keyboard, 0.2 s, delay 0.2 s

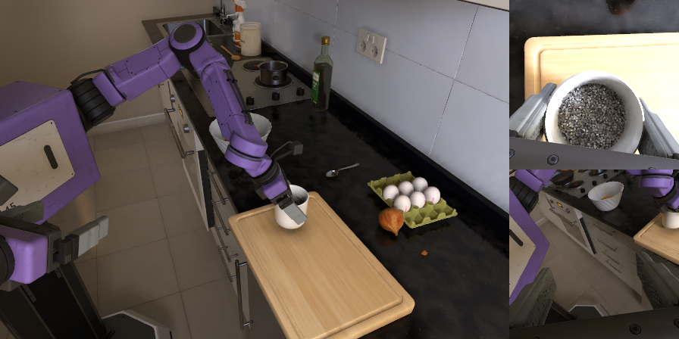R -275 349 365, 16 42 89, 97 10 -22, 94. L 87 580 646, 55 83 9, 16 0 -99, 85. Camera 671, -1 59 81, 100 2 0

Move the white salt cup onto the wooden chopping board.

L> f2 x10
